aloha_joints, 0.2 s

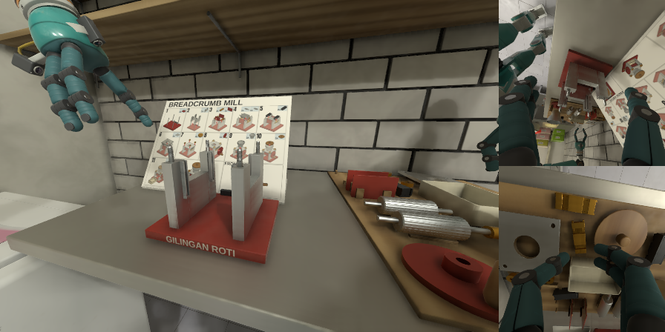R joints 66 107 -75 67 -63 81 -1, 330 -682 95, 1 6 -100, -91 41 2, 36, tips 0 -27 145, 12 26 147, -12 26 146. L joints 92 42 -49 68 -75 98 33, 531 69 197, -13 -41 -90, 96 -28 -1, 126, tips 0 75 146, 12 -74 147, -12 -74 147. Torso joints 481. Base. Head -20 14. Camera 196 -32 186, 91 -33 -24, -34 -94 0
[1.599, 0.726, -0.859, 1.180, -1.313, 1.713, 0.573, 1.00, 0.000, 0.075, 0.146, 0.012, -0.074, 0.147, -0.012, -0.074, 0.147, 1.147, 1.866, -1.316, 1.175, -1.107, 1.416, -0.013, 0.29, 0.000, -0.027, 0.145, 0.012, 0.026, 0.147, -0.012, 0.026, 0.146, 0.481, 0.000, 0.000, 0.000, -0.349, 0.245]

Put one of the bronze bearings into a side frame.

[1.599, 0.726, -0.859, 1.181, -1.313, 1.713, 0.573, 1.00, 0.000, 0.075, 0.146, 0.012, -0.074, 0.146, -0.012, -0.073, 0.147, 1.139, 1.864, -1.320, 1.175, -1.103, 1.401, -0.020, 0.28, 0.000, -0.027, 0.145, 0.012, 0.025, 0.146, -0.012, 0.025, 0.146, 0.481, 0.000, 0.000, 0.000, -0.349, 0.244]
